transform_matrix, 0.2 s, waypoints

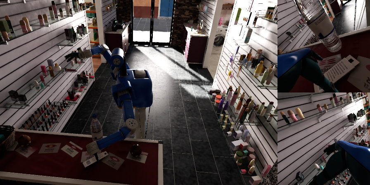R 587 -196 1453, 87 31 -37, 34 -94 0, 96, tips 15 -12 123, 21 105 124, 4 106 125. L 325 616 1001, -8 -4 -100, -48 88 0, 72, tips 16 12 123, 15 -105 124, 7 -43 74. Base. Camera 129 1532 2113, -12 -84 -53, -99 14 1
right matrix: 0.349 0.340 0.873 0.587 0.130 -0.940 0.314 -0.196 0.928 0.004 -0.372 1.453; gripper: 0.096; thumb: 0.015 -0.012 0.123; index: 0.021 0.105 0.124; middle: 0.004 0.106 0.125
left matrix: -0.872 -0.482 -0.079 0.325 -0.481 0.876 -0.039 0.616 0.088 0.004 -0.996 1.001; gripper: 0.072; thumb: 0.016 0.012 0.123; index: 0.015 -0.105 0.124; middle: 0.007 -0.043 0.074
base: 0.000 0.000 0.000

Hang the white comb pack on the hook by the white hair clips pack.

right matrix: 0.349 0.340 0.873 0.587 0.129 -0.940 0.315 -0.196 0.928 0.003 -0.372 1.453; index: 0.021 0.105 0.125
left matrix: -0.872 -0.482 -0.079 0.325 -0.481 0.876 -0.039 0.615 0.088 0.004 -0.996 0.999; gripper: 0.056; thumb: 0.016 -0.003 0.125; index: 0.015 -0.094 0.126
base: 0.000 0.000 0.001
